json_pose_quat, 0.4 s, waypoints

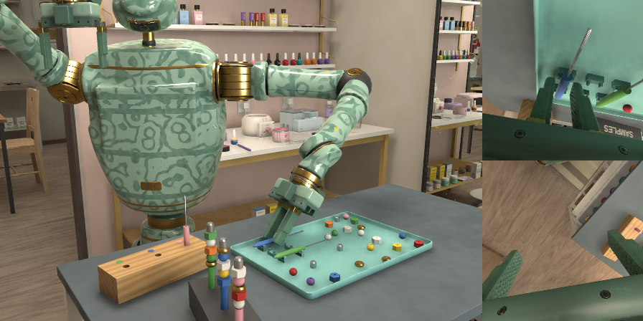R 403 -74 389, 0 0 -100, 0 100 0, 110. L 460 353 26, 40 -47 -79, 76 65 -1, 21. Base. Camera 1378 374 410, -97 -9 -23, -9 100 -1
{"right": {"position": [0.403, -0.074, 0.389], "rotation": [0.001, 0.000, -1.000, 0.001], "gripper": 0.110}, "left": {"position": [0.460, 0.353, 0.026], "rotation": [0.294, 0.392, 0.861, -0.139], "gripper": 0.021}, "base": [0.000, 0.000, 0.000]}

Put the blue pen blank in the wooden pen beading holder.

{"right": {"rotation": [0.001, 0.000, -1.000, 0.000]}, "left": {"position": [0.460, 0.354, 0.026], "rotation": [0.294, 0.391, 0.861, -0.137], "gripper": 0.001}, "base": [0.000, 0.000, -0.001]}
